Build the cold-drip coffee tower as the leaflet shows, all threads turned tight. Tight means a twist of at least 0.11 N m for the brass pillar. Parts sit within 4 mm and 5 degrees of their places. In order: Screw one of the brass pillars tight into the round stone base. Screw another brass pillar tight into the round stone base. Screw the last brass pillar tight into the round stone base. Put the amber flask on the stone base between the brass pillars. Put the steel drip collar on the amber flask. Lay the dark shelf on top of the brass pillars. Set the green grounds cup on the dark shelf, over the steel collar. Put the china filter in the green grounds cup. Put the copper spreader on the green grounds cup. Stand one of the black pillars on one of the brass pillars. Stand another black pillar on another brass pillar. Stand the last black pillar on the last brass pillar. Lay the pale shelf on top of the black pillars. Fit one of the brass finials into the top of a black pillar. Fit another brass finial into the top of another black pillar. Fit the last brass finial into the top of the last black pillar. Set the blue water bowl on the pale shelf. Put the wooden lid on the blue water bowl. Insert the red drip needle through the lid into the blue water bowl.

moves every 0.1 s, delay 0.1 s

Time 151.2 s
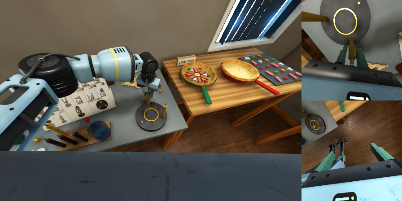C554 R592524292500600499600500499110e629493229 L495617345500600500401500512029e431546305 E501554

L500500500500441500500
L500501500500441500500e500499500
L500500500500441500500
L501499500500441500500
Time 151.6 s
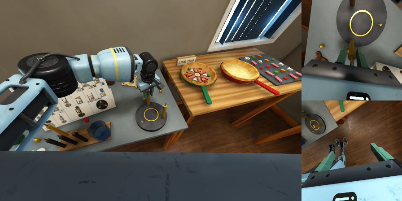C554 R592524292500600499600500499110e629493229 L495617345500600500436501423029e431546305 E501554

L500500500500440500500e501498500
L500500500500441500500
L500500500500441500500e501497500
L500501499499441500500
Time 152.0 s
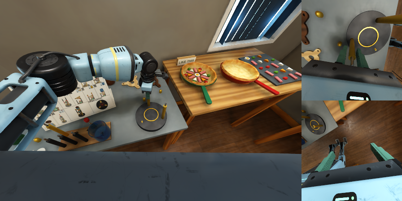C554 R592525292500600499600500499110e629493229 L495617345500600500520500402029e431545305 E501554

L500500500500441500500
L500500500500441500500e500498501
L500500500500441500500
L500500500500441500500e501497500
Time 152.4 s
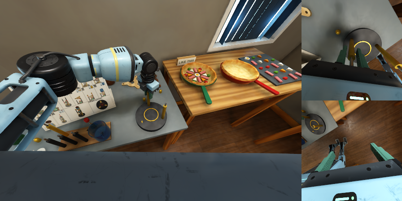C554 R592524292500600499600500499110e629493229 L495617344500600501583500444029e431544305 E501554

L500499500500441500500
L500500500500441500500
L499501500500441500500e500498500
L499499501500441500500
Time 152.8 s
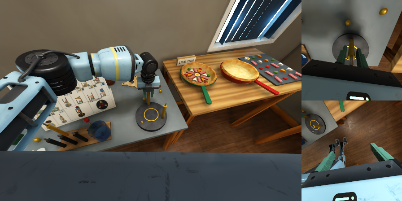C554 R592525292500600499600500499110e629493229 L495617345500600501592500540029e431544305 E501554

L500499500500441500500e501496500
L500501499500441500500
L500500500500441500500e500497500
L500500500500441500500
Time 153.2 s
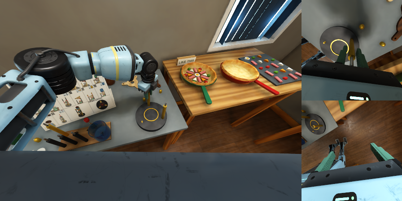C554 R592525292500600499600500499110e629493229 L495617345500600500537500593029e431543305 E501554

L500500500501445500486
L500500500501466500500e500497500
L500500500500488500500
hold
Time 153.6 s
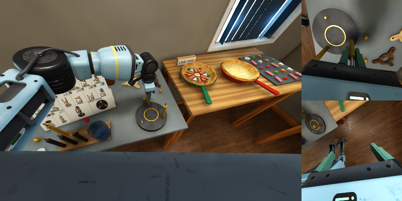C554 R592524292500600499600500499110e629493229 L495617345500600501474499597018e432542305 E501554

L500500500500504500500
L500500500500525500496
L500500500500547500500e499501500
L500500500500557500500
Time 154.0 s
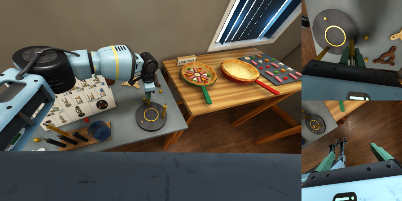C554 R592524292500600499600500499110e629493229 L495617345500600501510499599018e431542305 E501554

L500500500500559500500
L500500500500560500500e499501500
L500500500500559500500
L500500500500559500500
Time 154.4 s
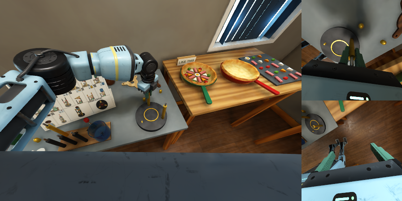C554 R592524292500600499600500499110e629493229 L495617344500600501577499563018e431543305 E501554

L500500500500559500500e500501500
L500500500500559500500
L500500500500559500500
L500500500500559500500e501501500
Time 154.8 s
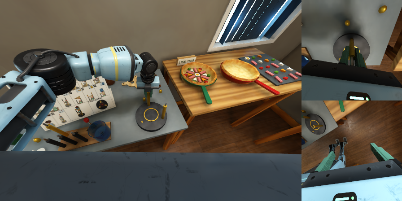C554 R592524292500600499600500499110e629493229 L494617344500600501595500469018e430545305 E501554

L500500500500559500500
L501500500500559500500
L500500500500559500500e501500501
L500500500500559500500
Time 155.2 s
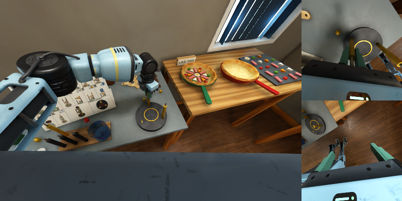C554 R592525292500600499600500499110e629493229 L495617345500600500546500411018e431545305 E501553

L501500500500559500500
L500500500500559500500e501501500
L500500500500559500500
L501500500500559500500
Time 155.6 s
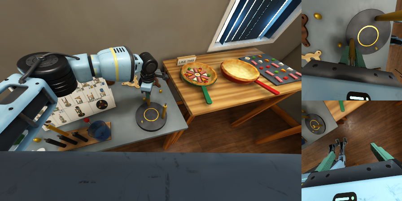C554 R592524292500600499600500499110e629493229 L494617345500600500460500408018e431546305 E501554

L500500500500559500500e500499500
L500500500500559500500
L500500500500559500500
L500500500500559500500e500500500
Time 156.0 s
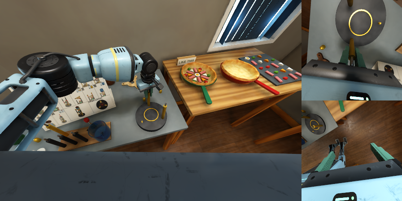C554 R592524292500600499600500499110e629493229 L494617345500600500404500474018e430547305 E501554

L500500500500559500500
L500500500500559500500
L500500500500555500500e500499500
L500500500500535500500
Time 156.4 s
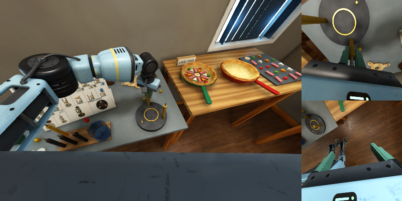C554 R592524292500600499600500499110e629493229 L495617345500600500424500565018e431546305 E501554

L500500500500512500500
hold
hold
L500500500500500500511
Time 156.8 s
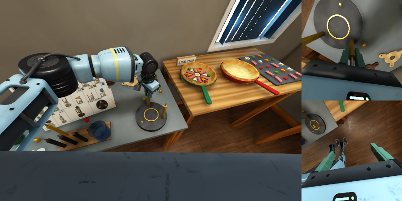C554 R592524292500600499600500499110e629493229 L495617345500600500432500573018e431546305 E501554

hold
hold
hold
L500500500500496500500
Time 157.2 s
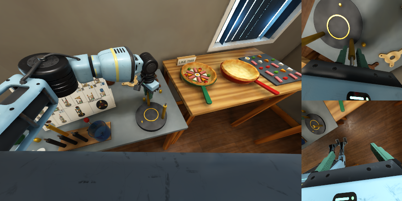C554 R592524292500600499600500499110e629493229 L494617345500600500432500573029e431546305 E501554

L500500500500475500500
L500500500500453500500
L500500500500444500500e500498500
L500500500500442500500
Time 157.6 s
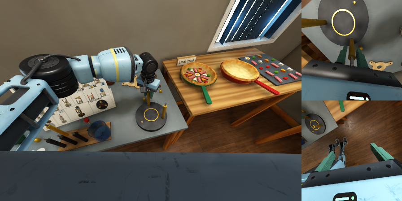C554 R592524292500600499600500499110e629493229 L494617345500600500401500513029e431546305 E501554

L500499500500442500500
L500500500500442500500e501498500
L500500500500441500500
L501500500500441500500
